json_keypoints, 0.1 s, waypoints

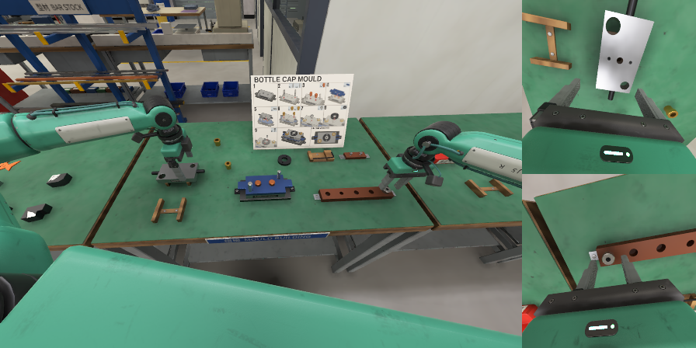R 562 -369 55, 1 -1 -100, -22 98 -1, 46. L 505 356 84, 0 0 -100, 97 23 0, 106. Camera 130 14 546, 63 11 -77, 17 -98 0
{"right": {"points": [561.7, -367.9, 174.9, 569.6, -400.8, 55.2, 555.1, -336.6, 54.6]}, "left": {"points": [505.3, 356.2, 204.2, 566.2, 370.2, 83.9, 443.5, 341.8, 84.4]}}

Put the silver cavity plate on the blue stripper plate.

{"right": {"points": [563.1, -368.7, 175.8, 570.2, -400.8, 55.8, 555.2, -336.7, 55.9]}, "left": {"points": [505.5, 381.7, 198.3, 566.4, 395.7, 78.0, 443.7, 367.3, 78.5]}}
